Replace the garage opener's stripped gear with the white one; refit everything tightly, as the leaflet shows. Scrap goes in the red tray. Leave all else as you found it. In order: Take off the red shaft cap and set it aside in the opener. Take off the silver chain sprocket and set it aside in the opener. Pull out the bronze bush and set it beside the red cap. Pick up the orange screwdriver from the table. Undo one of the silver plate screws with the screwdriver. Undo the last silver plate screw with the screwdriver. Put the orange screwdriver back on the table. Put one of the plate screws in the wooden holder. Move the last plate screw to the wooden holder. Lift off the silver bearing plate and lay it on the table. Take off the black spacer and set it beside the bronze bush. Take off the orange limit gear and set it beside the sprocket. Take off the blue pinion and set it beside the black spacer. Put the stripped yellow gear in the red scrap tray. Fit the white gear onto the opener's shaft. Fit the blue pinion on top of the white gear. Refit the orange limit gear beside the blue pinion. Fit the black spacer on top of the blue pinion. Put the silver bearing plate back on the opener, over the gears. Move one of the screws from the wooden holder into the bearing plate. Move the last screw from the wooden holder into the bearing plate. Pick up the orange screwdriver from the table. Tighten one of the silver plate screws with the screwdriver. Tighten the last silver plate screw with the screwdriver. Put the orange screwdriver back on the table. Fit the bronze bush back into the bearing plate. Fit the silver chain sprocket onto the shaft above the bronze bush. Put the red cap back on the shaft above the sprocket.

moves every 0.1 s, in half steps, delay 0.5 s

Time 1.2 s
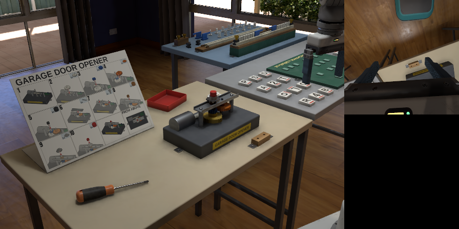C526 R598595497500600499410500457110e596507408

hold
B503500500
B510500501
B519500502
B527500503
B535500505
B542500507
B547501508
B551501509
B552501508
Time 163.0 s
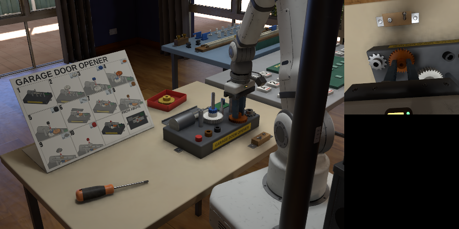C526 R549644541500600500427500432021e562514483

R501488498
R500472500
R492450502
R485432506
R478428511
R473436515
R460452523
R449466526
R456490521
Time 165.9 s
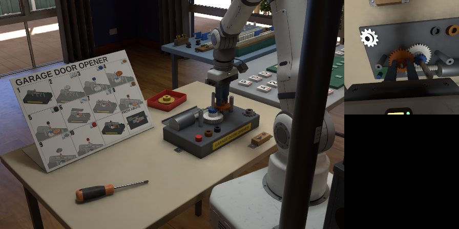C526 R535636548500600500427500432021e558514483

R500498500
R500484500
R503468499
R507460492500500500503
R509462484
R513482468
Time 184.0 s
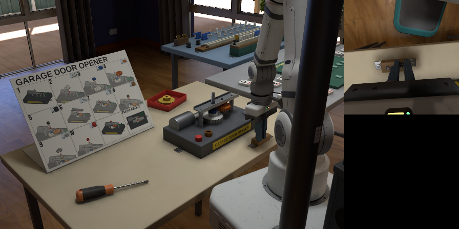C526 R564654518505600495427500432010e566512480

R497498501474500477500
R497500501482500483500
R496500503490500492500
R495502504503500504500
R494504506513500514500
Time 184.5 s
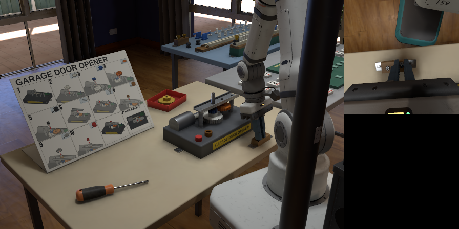C526 R564653518522595477427500432010e560516489

R493504508522500522500
R492504510524500523500
R493504508519500515506
hold
hold
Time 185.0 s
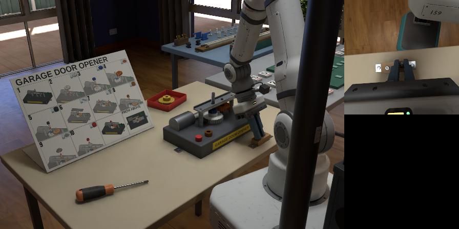C526 R564653518530590468427500432010e559518493

R497504505501500503500
hold
hold
hold
R495502504506500506500
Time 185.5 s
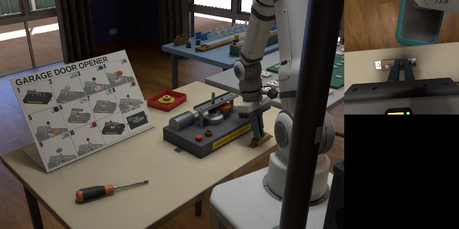C526 R563653519520596480427501432010e562515487

R495500504510500508500
R495502504510500510500
R495502504510500510500
R495502504508500507500
hold
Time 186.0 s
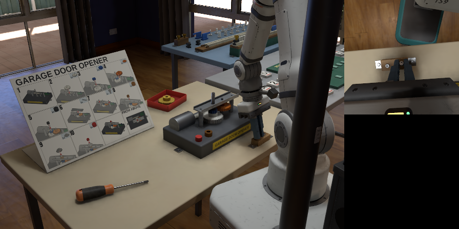C526 R563653519519596480427500432010e562515487

hold
hold
R500500500
R501498498500500500500
R502496497497500498500
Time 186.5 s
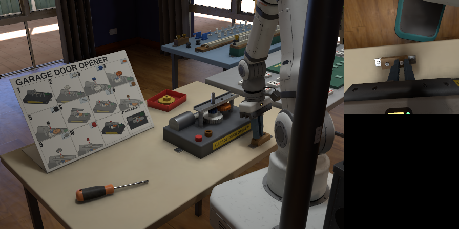C526 R563653520513598487427501432010e563514484

R504498497495500497500
R502502501
R500506500
R497506501503500502500
R496504503504500505500
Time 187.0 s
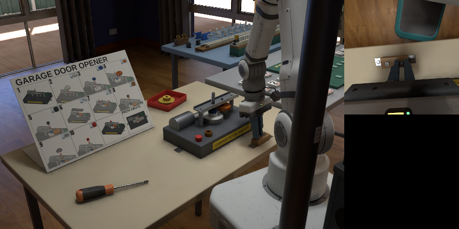C526 R563653520513598487427500432010e563514483

R499502502504500505500
hold
hold
hold
R498500503504500505500
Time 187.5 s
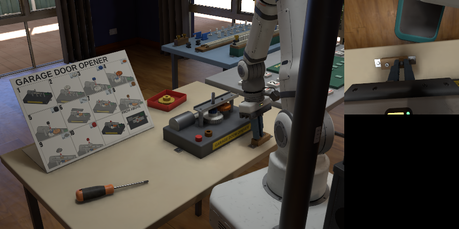C526 R563654520513598486427500432010e563514485

R495502504511500509500
R495502504514500512500
R496502503514500512500
R498500503510500510500
R499500502508500507510
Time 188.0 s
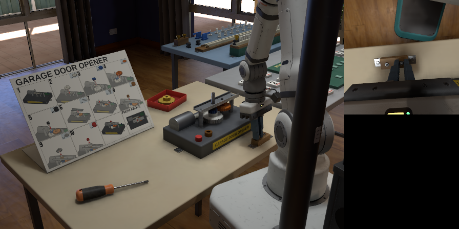C526 R562654520511599487427500432010e564514484

R499500502504500505507
hold
R504500497502500501500
R506500494
hold
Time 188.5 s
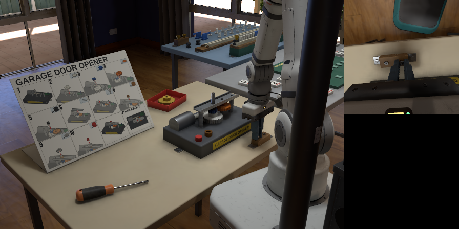C526 R562655521502600498427500432010e566512480

R501500498
hold
hold
R500502500500500500490
hold
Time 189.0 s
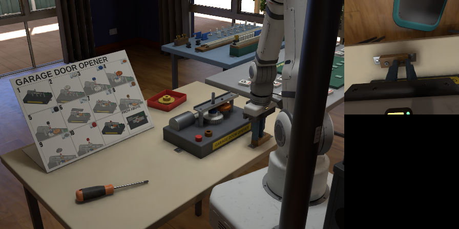C526 R562655520500600500427500432017e567512479

hold
hold
hold
R500502500500500500496
hold
hold
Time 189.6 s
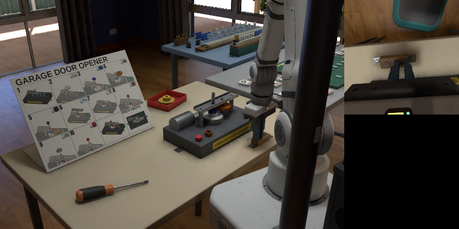C526 R562655520500600500427500432010e567512480

R500484500500500500504
R496464500
R483448502
R465442506
R440442510
R418446512499500502500
R409448511
R409448511
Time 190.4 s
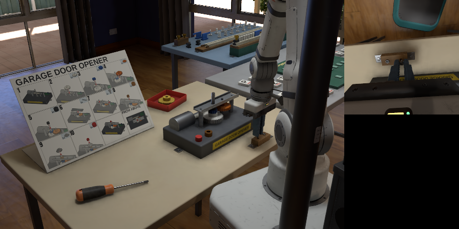C526 R561648520500600500427500432010e567510472

R408450513
R407454519
R409460525
R414468523
R436488517
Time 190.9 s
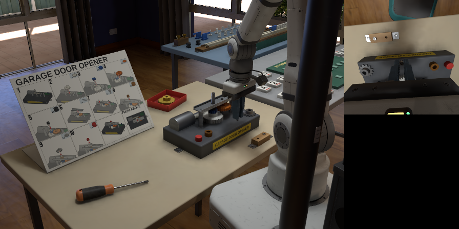C526 R541634524501600500427501432010e564508463

R460504510
R481506505
hold
R500500500
hold
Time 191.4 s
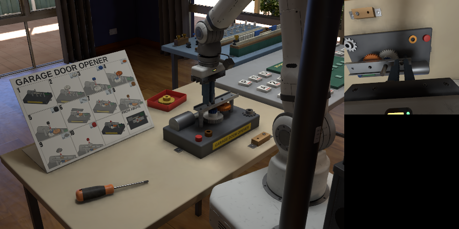C526 R518625529501600500427501432010e558509466

R500502500
R502506501
R501510503
R501512503
R500514500
R500516500
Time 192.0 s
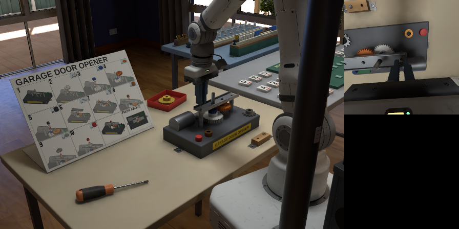C526 R516626530500600500427500432010e557510468

R500516500
R500510500
hold
hold
hold
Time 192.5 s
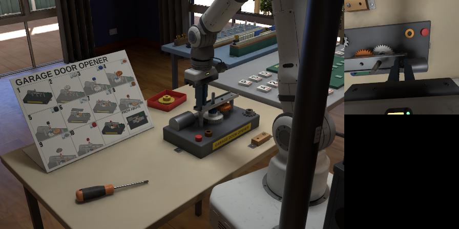C526 R516629530500600500427500432010e555510470

R502500501500500500511
hold
hold
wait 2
R500490500
R501480498
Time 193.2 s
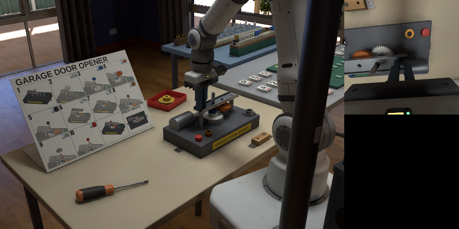C526 R516630530500600500427500432013e555511471

R510470499
R524470497
R548490497
R569512495
R583528495
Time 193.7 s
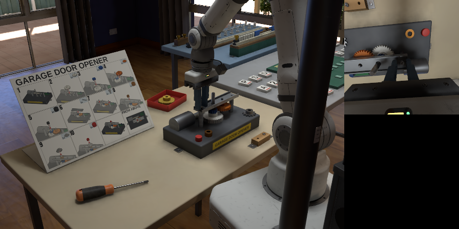C526 R516628530500600500427500432021e556510470

R589536497
R591540496
R592540494
R592540494501500498500
R592542494
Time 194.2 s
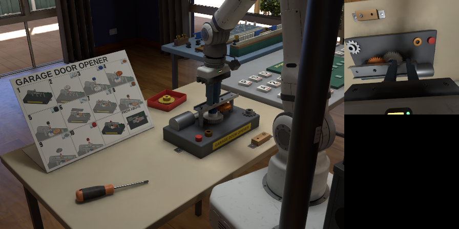C526 R530628529499600500427499432021e562509465

R590544495
R585546495
R565554497
R541558500
R519552499
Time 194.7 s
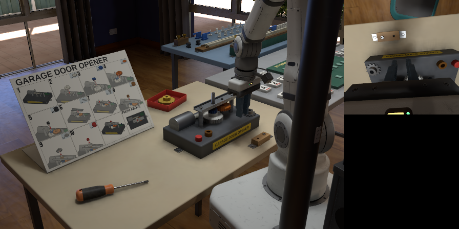C526 R555639527499600500427499432021e566509468

R507536499
R500518500
R500506500
hold
R500500500500500500487
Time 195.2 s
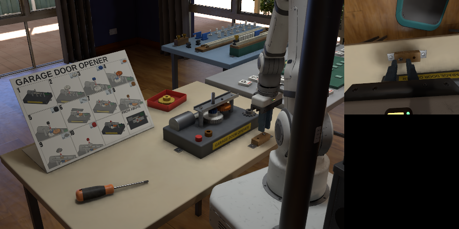C526 R569652526499600500427499432021e570512480

hold
hold
hold
R500502500500500500496
hold
hold
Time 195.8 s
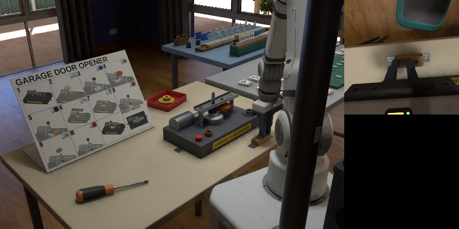C526 R569655526499600500427500432019e570513483

R500502500500500500504
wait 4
R500484500
R499464502
R491446511
R479440525
R464442544
R454446559
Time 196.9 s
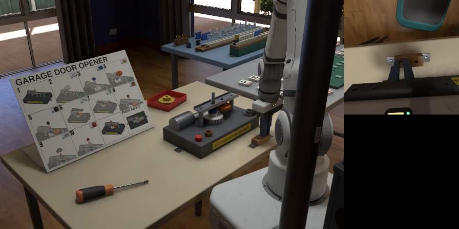C526 R569655526500600500427499432010e570513482

R457454556
R464458549
R463456550
R455454557
R450456561
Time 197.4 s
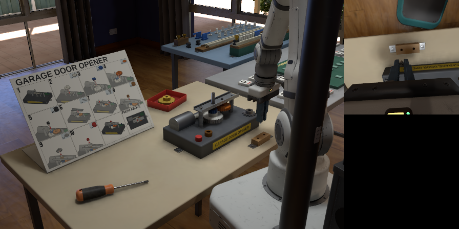C526 R564640533500600500427500432010e568510474

R451462560
R461482545
R476500528
R489506512
hold
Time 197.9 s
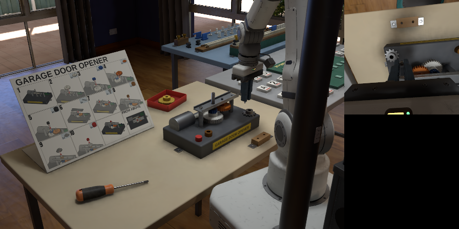C526 R552628548500600500426500432010e565511477

hold
hold
R502504501
R502510501
R502514501
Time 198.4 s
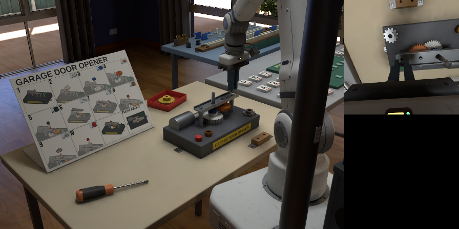C526 R545626557500600500426500432010e562513482

R500516500
R500516500
R500516500
hold
hold
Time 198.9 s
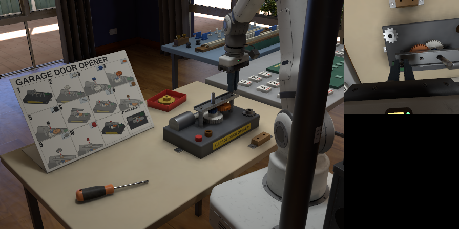C526 R545627557500600500426500432010e562514483

hold
hold
R503500499500500500511
hold
hold
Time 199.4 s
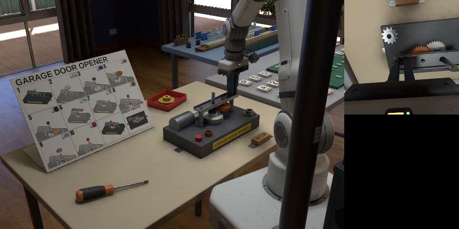C526 R545630557500600500426500432010e562514485

hold
R500498500
R500490500
R499480497500498500529
R491468483500494500500
R480464466500488500500
R464474437501482498500
